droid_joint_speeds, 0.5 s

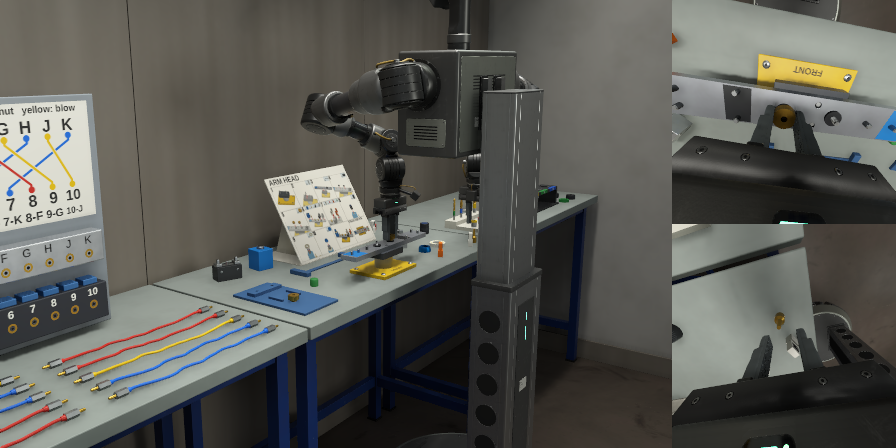R joints 66 82 -123 127 -40 -33 30, 209 -458 81, 0 1 -100, -100 1 0, 35. L joints 79 -14 -120 109 -67 -19 -152, 285 -26 104, 0 0 -100, 8 100 0, 27. Torso joints 932. Base. Camera -866 1745 613, 59 -77 -22, -79 -61 -1

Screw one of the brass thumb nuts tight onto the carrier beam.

[0.00, 0.00, 0.00, 0.00, 0.00, 0.00, 0.00, 0.68, 0.01, 0.00, -0.01, 0.00, 0.01, 0.00, -0.17, 0.62, 0.000, 0.000, 0.000, 0.000]
